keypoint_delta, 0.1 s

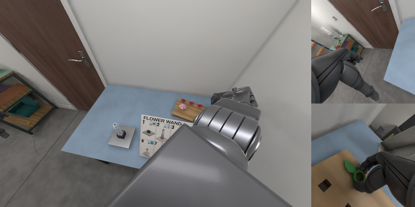R 422 707 370, 0 100 0, -21 0 -98, 29, tips 12 17 104, 20 58 105, 6 59 105, -8 34 55, -18 33 50. L -506 316 160, 0 100 0, 70 0 -71, 81, tips 13 10 103, 18 -89 104, 3 -90 105, -11 -90 102, -24 -88 86. Base. Head -44 51. Camera 741, 0 78 62, 100 0 0

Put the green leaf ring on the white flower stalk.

R500500499497500485503500516t502516496i499493498m500493497r500500497l501500498 L500500500501500500501500500 B500500500
